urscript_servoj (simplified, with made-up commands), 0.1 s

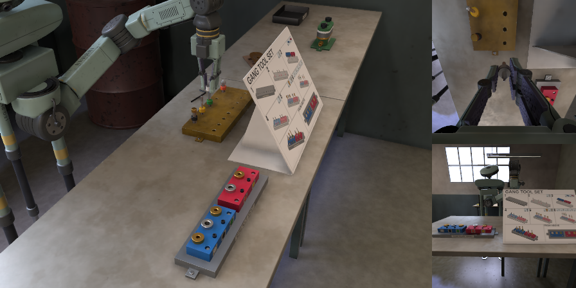R joints -82 113 67 86 67 113 -104, 628 272 201, 0 1 -100, 100 0 0, 18. Torso joints 571. Base. Camera 1118 -765 767, -34 75 -56, 91 41 -1
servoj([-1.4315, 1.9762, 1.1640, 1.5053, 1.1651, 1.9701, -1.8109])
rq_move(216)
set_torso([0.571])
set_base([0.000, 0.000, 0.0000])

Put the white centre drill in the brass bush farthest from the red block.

servoj([-1.3508, 2.0068, 1.1726, 1.5347, 1.1169, 1.9435, -1.9310])
rq_move(254)
